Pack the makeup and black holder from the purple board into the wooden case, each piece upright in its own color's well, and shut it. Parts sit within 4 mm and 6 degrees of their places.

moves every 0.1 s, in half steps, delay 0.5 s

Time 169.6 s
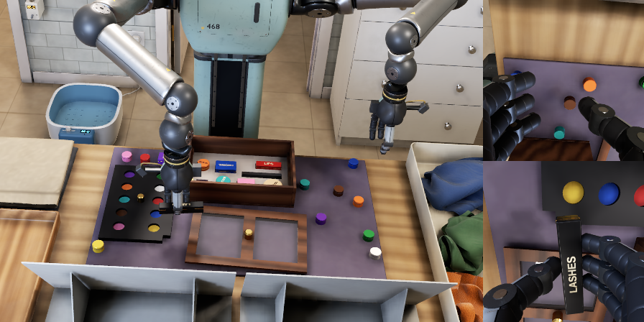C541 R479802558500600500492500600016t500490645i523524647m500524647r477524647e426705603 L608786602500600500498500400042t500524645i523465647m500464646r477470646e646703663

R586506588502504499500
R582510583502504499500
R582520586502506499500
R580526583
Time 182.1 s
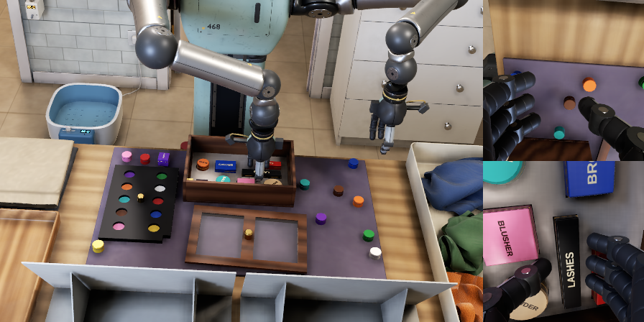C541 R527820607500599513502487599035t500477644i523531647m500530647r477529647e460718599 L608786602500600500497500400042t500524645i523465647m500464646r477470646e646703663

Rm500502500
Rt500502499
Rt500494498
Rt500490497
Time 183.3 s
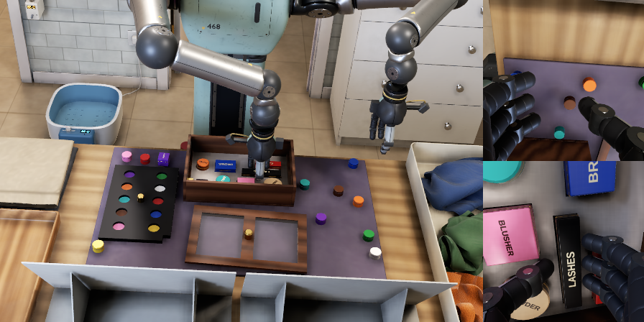C541 R527819607500599513502487599029t500480644i523526647m500526647r477526647e460715599 L608784602500600500498500400042t500524645i523465647m500464646r477470646e646700663

hold
hold
hold
hold
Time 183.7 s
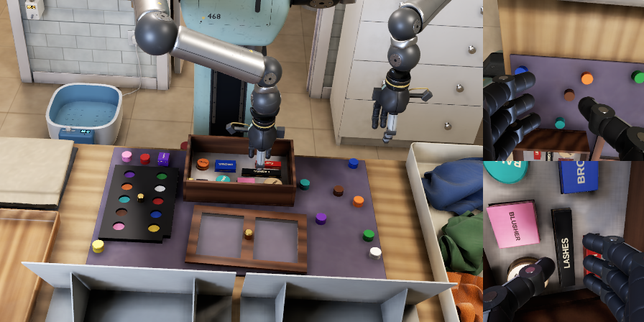C541 R527809608500599513502487599026t500483645i523527647m500527647r477527647e460706599 L608774602500600500497500400042t500524645i523465647m500464646r477470646e646691663

R495474504t500492500i500494500m500495500r500495500
R489452506t500489500i500498500m500498500r500498500
R464448512497502500500t500487500i500502500m500502500r500502500
R437456520494502499500t500487500i500508500m500508500r500508500
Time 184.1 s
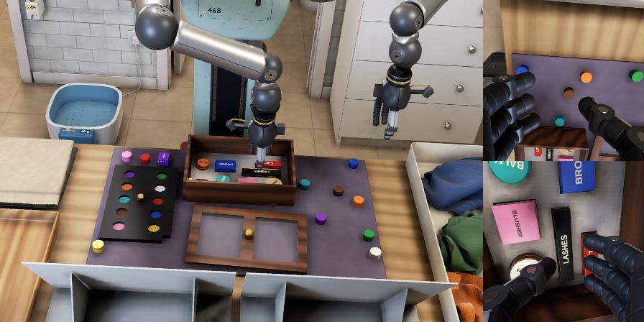C541 R527808608500599513502487599026t500484645i523528646m500527647r477528646e460705599 L608773602500600500498500400042t500524645i523465647m500464646r477470646e646690663

R406466528493502500500t500487500i500511500m500511500r500510500
R388478534493502500500t500487500i500512500m500512500r500511500
R380490537490502500500t500487500i500512500m500512500r500512500e397482512
R379500538490502500500t500489500i500509500m500509500r500510500e397486520
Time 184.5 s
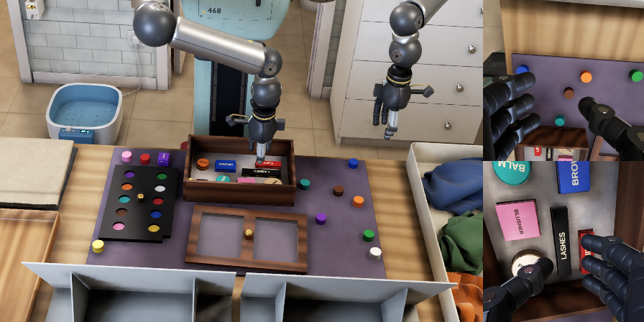C541 R525802608500599513502487599030t500477645i523525646m500525647r477525646e455700599 L608773602500600500498500400042t500524645i523465647m500464646r477470646e646690663

R380510537491502502500i500506500e400498523
R380520537491504502500e397510530
R385534536491504502500e402524533
R392544533493502500500e407536540
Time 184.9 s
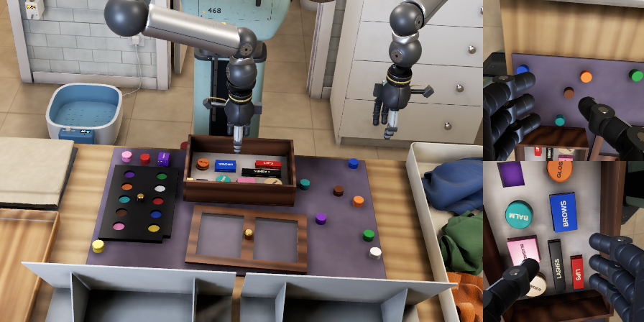C541 R505795614501600507504493600056t500463645i523537646m500537647r477536647e434696600 L608773602500600500497500400042t500524645i523465647m500464646r477470646e646690663

R412556529494502502500
R432566523496502501500
R464562512
R485552504498500501500
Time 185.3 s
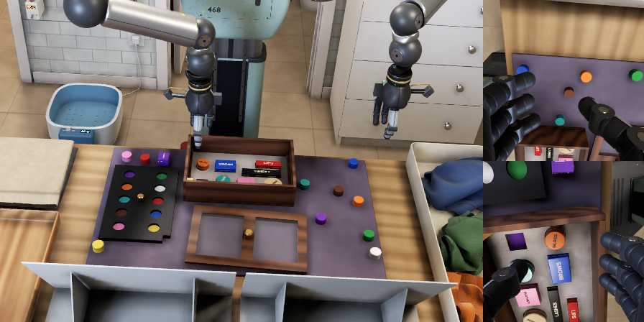C541 R479799622501600499506501600071t500455645i523544647m500543647r477544647e411698607 L608773602500600500498500400042t500524645i523465647m500464646r477470646e646690663

R496528501
R500508503
hold
hold
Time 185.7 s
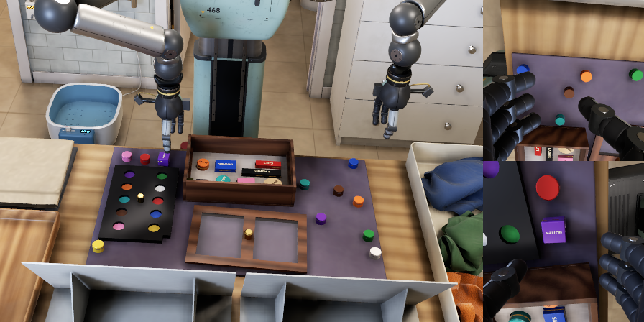C541 R461812627501600496508504600072t500454645i523544647m500544647r477544647e398709613 L608773602500600500498500400042t500524645i523465647m500464646r477470646e646690663

R499504506
R499512506
R499518506
R500520503
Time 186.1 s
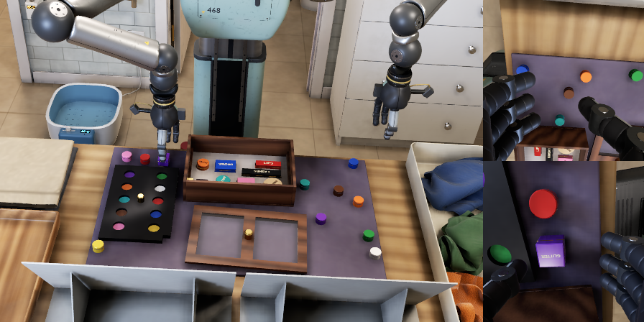C541 R461817627500600495507505600072t500454645i523544647m500544647r477544647e398712613 L608773602500600500498500400042t500524645i523465647m500464646r477470646e646690663

R500516503
R500512503
R498506501
hold
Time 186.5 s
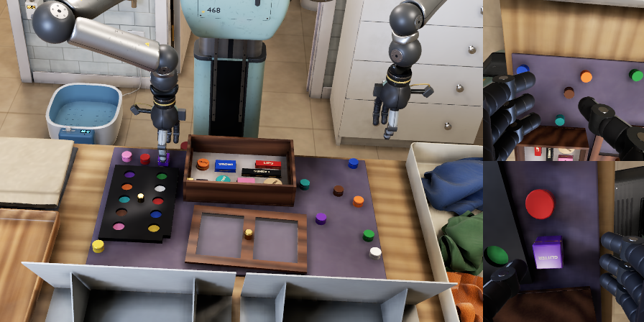C541 R461819628500600495507505600072t500454645i523544647m500544647r477544647e398714613 L608773602500600500497500400042t500524645i523465647m500464646r477470646e646690663

hold
hold
Rt500507500i500487500m500486500r500487500
Ri500489501m500488501r500489501
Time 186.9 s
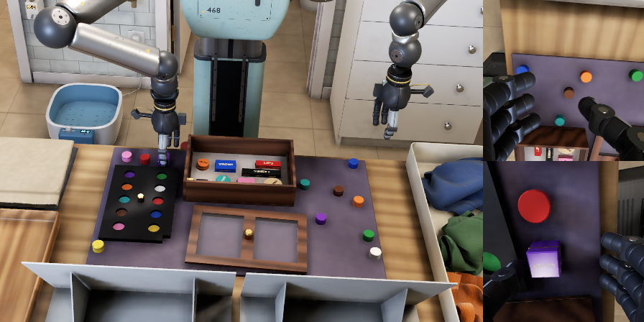C541 R461822628500600495507505600072t500454645i523544647m500544647r477544647e399716613 L608773602500600500498500400042t500524645i523465647m500464646r477470646e646690663

Ri500488501m500487500r500488501
Ri500489500m500488500r500489500
Ri500488500m500487499r500488500
Ri500488499m500488499r500488499
Ri500488499m500488499r500488499
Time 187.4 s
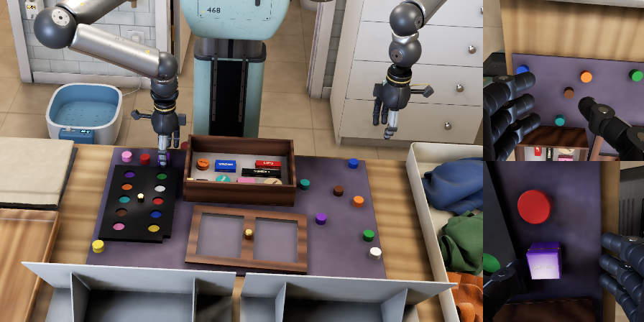C541 R461822628500600495507505600064t500456645i523539647m500538647r477539647e398716613 L608773602500600500498500400042t500524645i523465647m500464646r477470646e646690663

Ri500488498m500488498r500488498
Ri500488498m500488498r500488498
Ri500488498m500488497r500488498
Ri500489497r500489497
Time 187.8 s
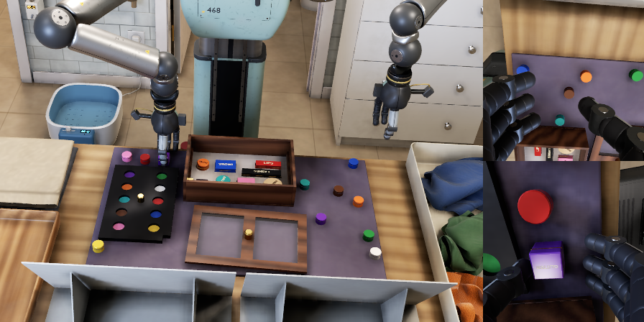C541 R461822628500600495507505600047t500460645i523527647m500525647r477527647e398716613 L608773602500600500498500400042t500524645i523465647m500464646r477470646e646690663

Ri500493498r500493498
R500496503t500500499m500493497
R500476503t500501499i500498499m500491496
R502452499t500502499i500497499m500490495e505456496
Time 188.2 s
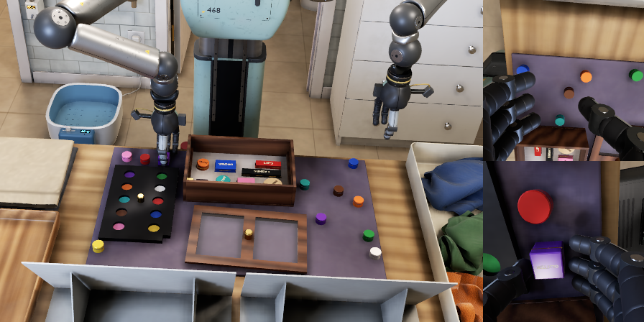C541 R461822628500600495507505600031t500461645i523511645m500509645r477511645e398716613 L608773602500600500498500400042t500524645i523465647m500464646r477470646e646690663

R515428486t500504499i500499500m500490495
R531418474500498500500t500507499m500492495
R549422458500496500500t500510499
R562438446501496502500
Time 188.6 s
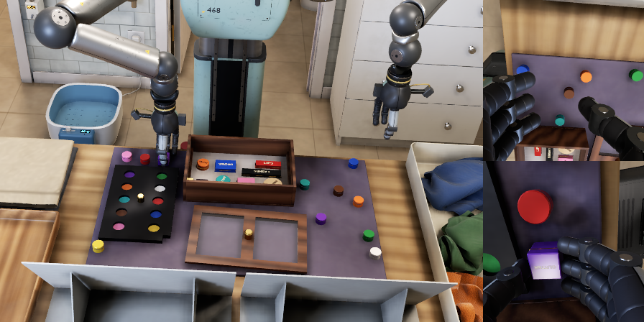C541 R461822628500600495507505600027t500460645i523504644m500505644r477503643e398716613 L608773602500600500498500400042t500524645i523465647m500464646r477470646e646690663

R575460436501494502500
R575486436500494500500
R567512442e562506473
R554536452499498498500e555522476
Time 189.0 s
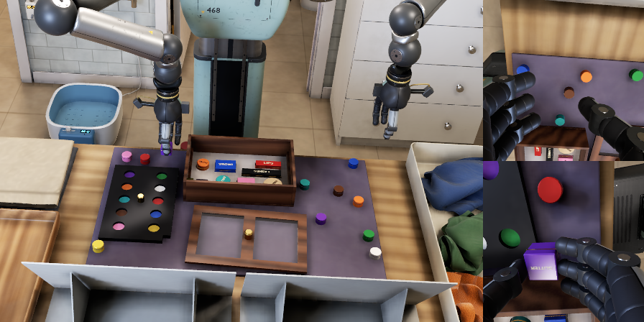C541 R466806624500600495507505600025t500458645i523502643m500501642r477503643e403701610 L608773602500600500498500400042t500524645i523465647m500464646r477470646e646690663

R536556471499498498500e541538482
R520566483499498498500
R506562495
R500548500
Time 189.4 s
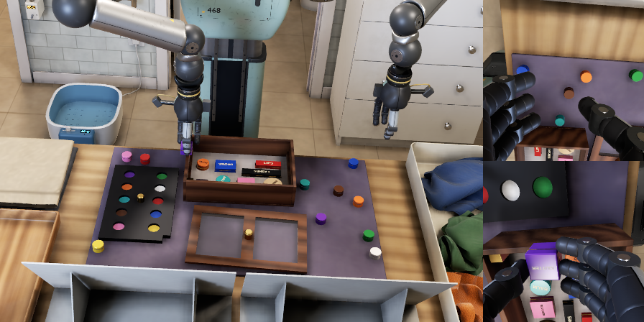C541 R480800611499600496503504600025t500459645i523502643m500502643r477503643e415697605 L608773602500600500498500400042t500524645i523465647m500464646r477470646e646690663

R497526502
hold
hold
hold
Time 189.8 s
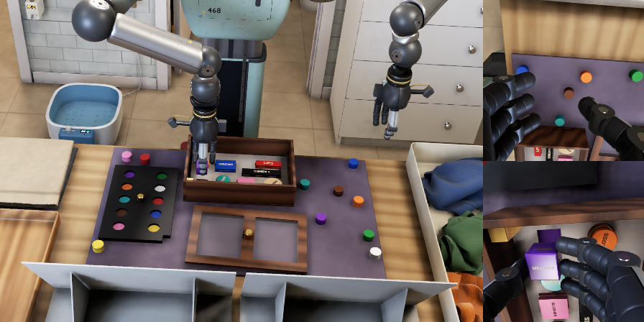C541 R489811604500600496502504600025t500459645i523503643m500502643r477503643e424704601 L608773602500600500497500400042t500524645i523465647m500464646r477470646e646690663

R497498502
R497500502500502500500
R497502502
R497504502
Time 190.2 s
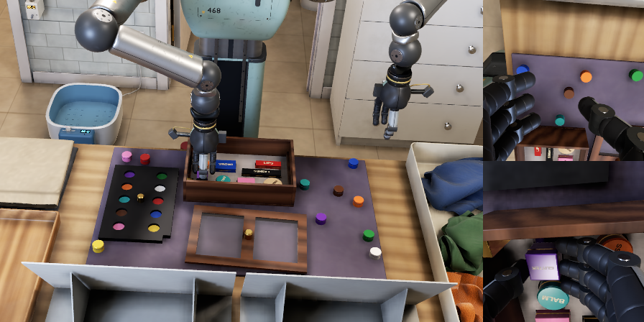C541 R489817603500600495501505600025t500459645i523503643m500502643r477503643e425709601 L608773602500600500498500400042t500524645i523465647m500464646r477470646e646690663

R497506502
R498508501
R498508501
R498506501
hold
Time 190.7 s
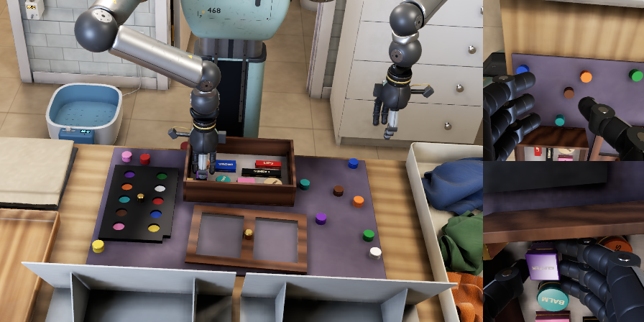C541 R488818603500600495502505600025t500459645i523503643m500502643r477503643e425710601 L608773602500600500498500400042t500524645i523465647m500464646r477470646e646690663

hold
hold
Rt500494500i500506504m500507504r500505503
Rt500491500i500508505m500509505
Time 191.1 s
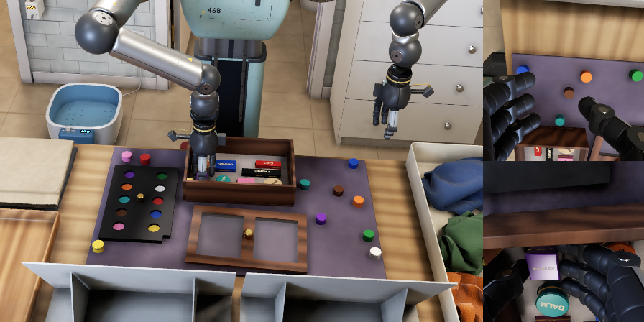C541 R488820603500600495502505600025t500459645i523503643m500502643r477503643e425711601 L608773602500600500497500400042t500524645i523465647m500464646r477470646e646690663

Rt500489500i500506504m500510505
Rt500495500i500501500m500505503
Rt500502500m500499500
Rm500497499
Rt500504500
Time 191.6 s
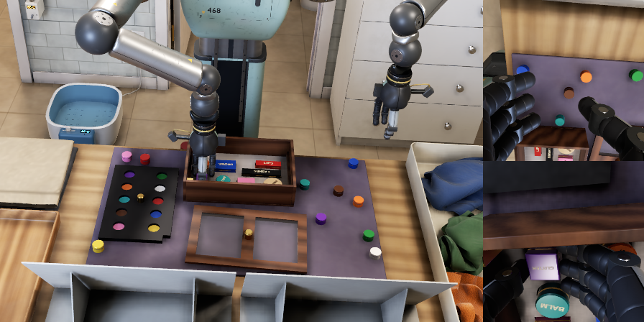C541 R488820603500600495502505600030t500458645i523505645m500505644r477505645e425711601 L608773602500600500497500400042t500524645i523465647m500464646r477470646e646690663

Rt500503500m500498499
hold
hold
R497472502t500516500i500520500m500517500r500520501
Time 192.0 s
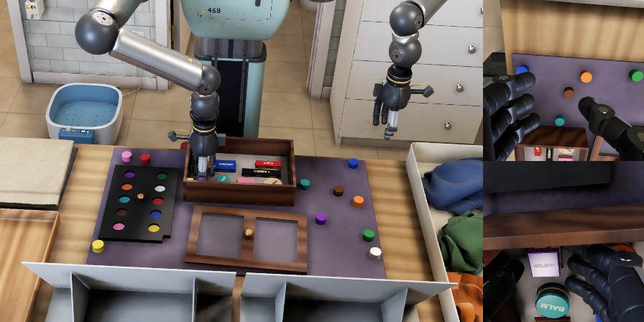C541 R488820603500600495502505600040t500453645i523508647m500510648r477507646e425711601 L608773602500600500498500400042t500524645i523465647m500464646r477470646e646690663

R497444502
R494426499m500516500r500517500
R488420497e483442510
R469434486503500500500m500504500
R447460472504498499500
R422490459504498499500
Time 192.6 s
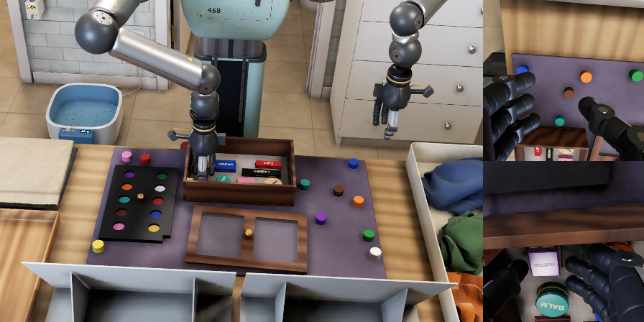C541 R488816603500600495502505600036t500461645i523516647m500515647r477516647e424707601 L608773602500600500497500400042t500524645i523465647m500464646r477470646e646690663

R404514449506498501500
R395532444506498501500
R401542444506498501500e448518527
R410546453506498501500e463518520
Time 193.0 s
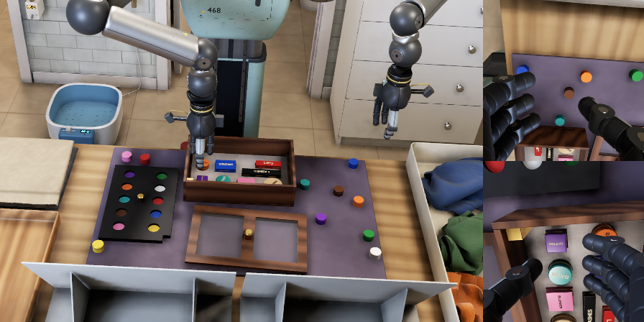C541 R484801601500600496502504600039t500470645i523527647m500527647r477528647e416698605 L608773602500600500497500400042t500524645i523465647m500464646r477470646e646690663

R424544459504498499500e474520515
R442538469503498500500
R460528480
R480514493
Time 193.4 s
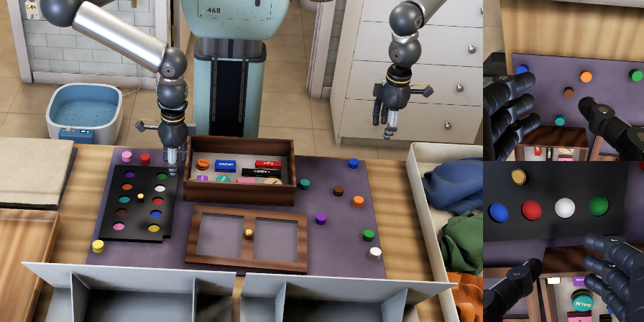C541 R464806589500600501501499600039t500471645i523528647m500527647r477528647e401700612 L608773602500600500497500400042t500524645i523465647m500464646r477470646e646690663

hold
R498498501
hold
R500500500t500501500i500498500m500498500r500498500
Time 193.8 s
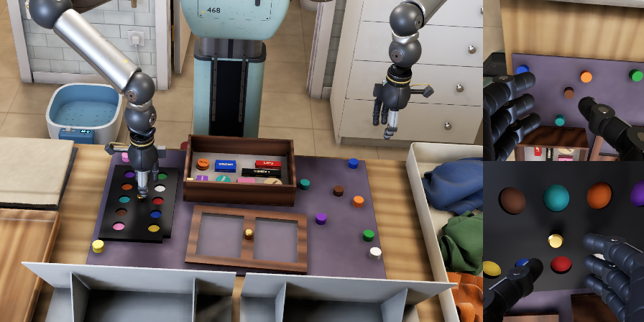C541 R450814582500600505499495600039t500471645i523528647m500527647r477528647e397704614 L608773602500600500498500400042t500524645i523465647m500464646r477470646e646690663

R501506502t500505500i500495500m500495500r500495500
R501512504
R501518504t500503500i500499500m500498500r500499500
R501520504t500510498i500495499m500495499r500495499
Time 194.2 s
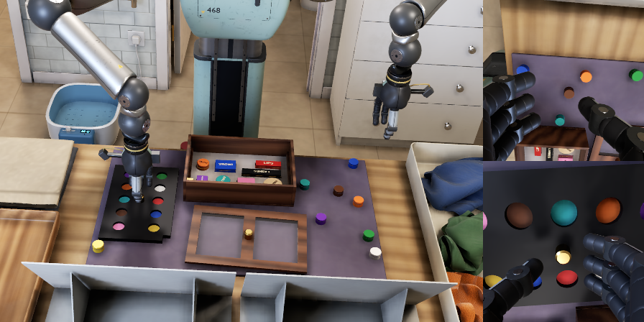C541 R447816581500600504499496600039t500471645i523528647m500527647r477528647e396705614 L608773602500600500497500400042t500524645i523465647m500464646r477470646e646690663

R500518503t500501500i500499500m500499500r500499500
R498512501500500500500t500506498i500496499m500496499r500496499
Rt500497501i500501500m500502500r500501500
hold
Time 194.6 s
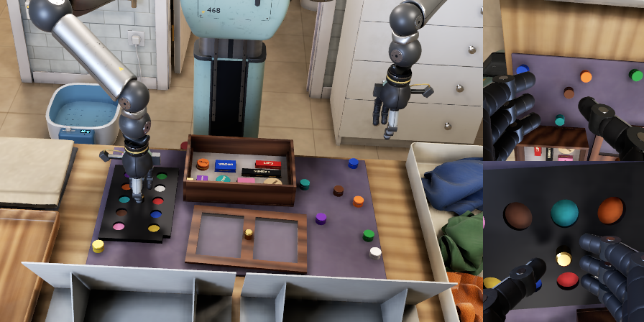C541 R448818581500600504499496600031t500474645i523524647m500523647r477524647e397706614 L608773602500600500497500400042t500524645i523465647m500464646r477470646e646690663

hold
Rt500506501i500492501m500491501r500492501
Rm500491501
Rt500507500i500492500m500492500r500492500
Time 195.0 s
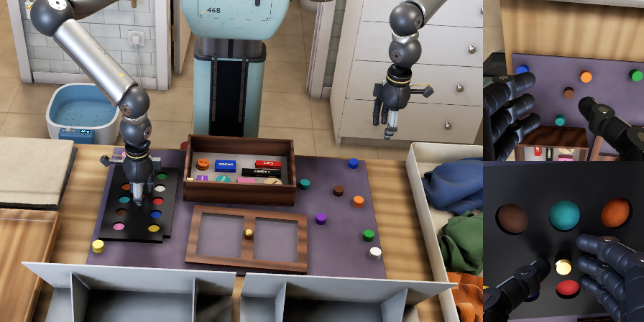C541 R448821581500600505499495600024t500479644i523521646m500521646r477521646e398708613 L608773602500600500497500400042t500524645i523465647m500464646r477470646e646690663

hold
Rm500495499
Rt500504499m500493498
Rt500505499m500491497
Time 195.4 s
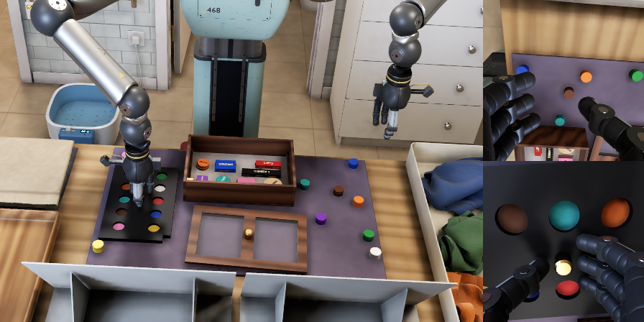C541 R448821581500600505499495600023t500478645i523519647m500519647r477519647e398708613 L608773602500600500497500400042t500524645i523465647m500464646r477470646e646690663

Rt500506498m500490496
Rt500507498m500489495
Rt500508497
Rt500509497m500489495
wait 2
R500490503
R500482503
R498470501
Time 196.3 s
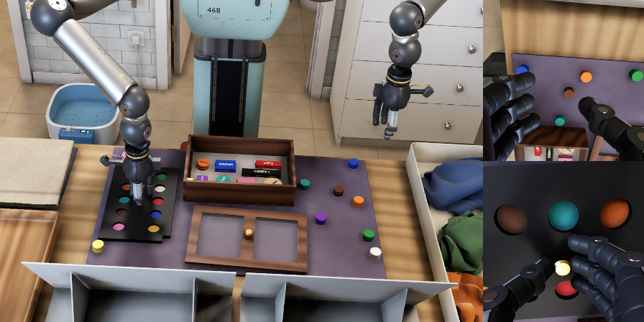C541 R448821581500600504499496600013t500483645i523514647m500514647r477514647e398708613 L608773602500600500498500400042t500524645i523465647m500464646r477470646e646690663

R500462503
R500470503
hold
hold
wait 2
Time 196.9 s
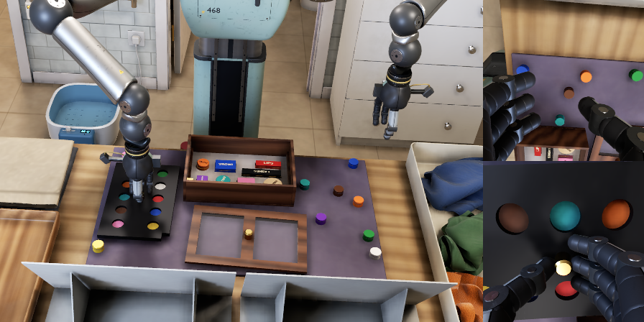C541 R447818581500600504499496600013t500484645i523514647m500514647r477514647e397706614 L608773602500600500498500400042t500524645i523465647m500464646r477470646e646690663

R498472501
R498444501
R500428503e493460510
R502428506500502500500e499458508
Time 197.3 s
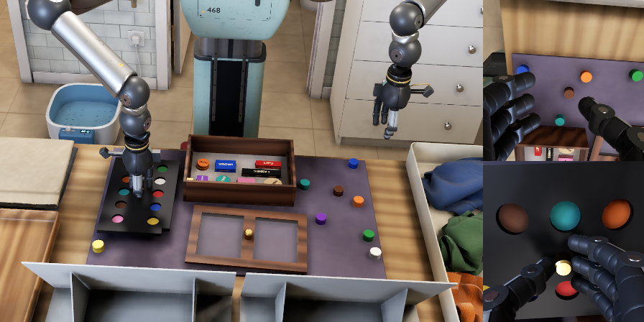C541 R448815581500600504499496600013t500484645i523514647m500514647r477514647e396705614 L608773602500600500498500400042t500524645i523465647m500464646r477470646e646690663

R518438511500512500500
R535452516500524500500
R546468521502532499500
R552478523502536499500
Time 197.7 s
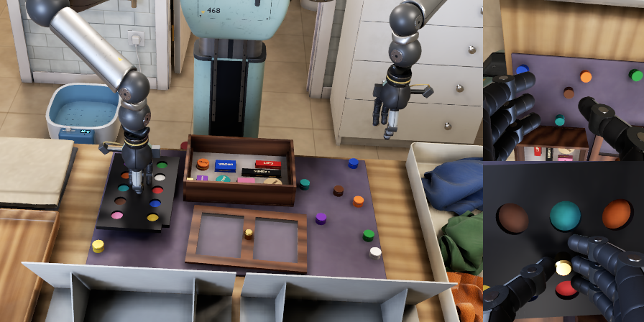C541 R447807581500600504499496600013t500484645i523514647m500514647r477514647e395699616 L608773602500600500497500400042t500524645i523465647m500464646r477470646e646690663

R554486525500538500500
R554490525500536500500
R554492525502536499500
R554494525502538499500e536486481
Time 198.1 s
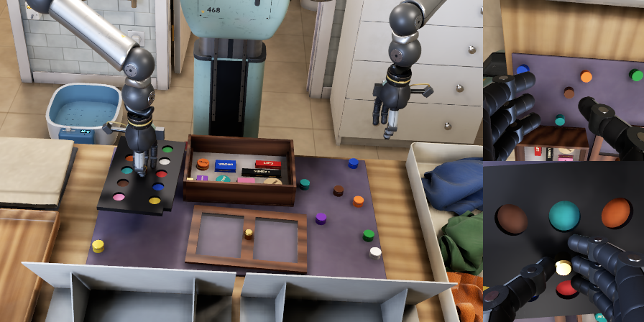C541 R453796583501600504512496599013t500484645i523514647m500514647r477514647e396694616 L608773602500600500498500400042t500524645i523465647m500464646r477470646e646690663

R552494526500538500500e541476482
R553494528500538500500e543486480
R552496526500536500500e540502480
R554500525502538499500e540506480
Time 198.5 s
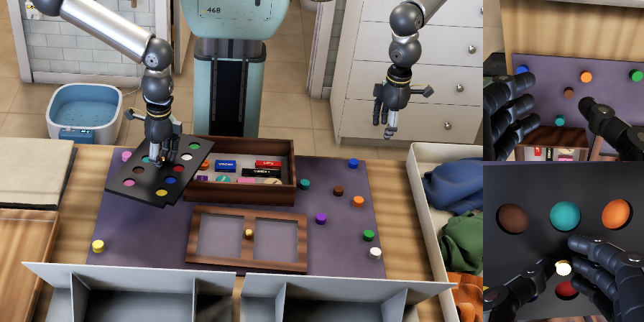C541 R465793588502600504538496592013t500484645i523514647m500514647r477514647e402695612 L608773602500600500498500400042t500524645i523465647m500464646r477470646e646690663

R552500523502538499500e540510480
R552500523500536500500e540510480
R552502526499536498500e544512482
R553502528499538498500
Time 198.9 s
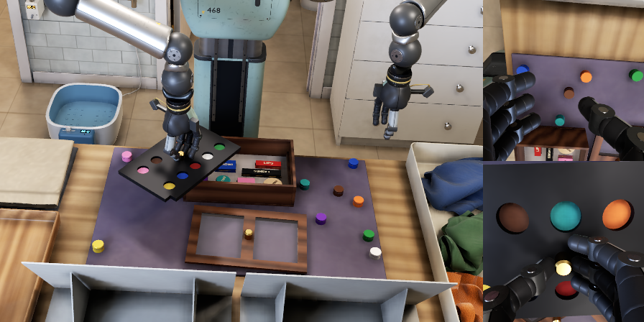C541 R477792593503600503563496578013t500484645i523514647m500514647r477514647e411692608 L608773602500600500497500400042t500524645i523465647m500464646r477470646e646690663

R552502526500538500500
R554504525500538500500
R552506523500536500500e559492488
R551508524502536499500e562484493
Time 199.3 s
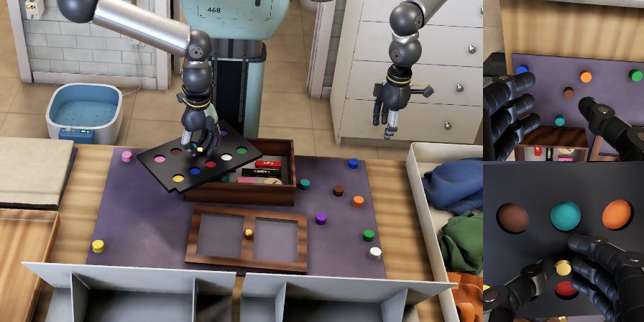C541 R487793597503600503580496560013t500484645i523514647m500514647r477514647e418694605 L608773602500600500497500400042t500524645i523465647m500464646r477470646e646690663

R552510526502536499500
R548514524500534500500
R532522516499524498500
R517526510499514498500
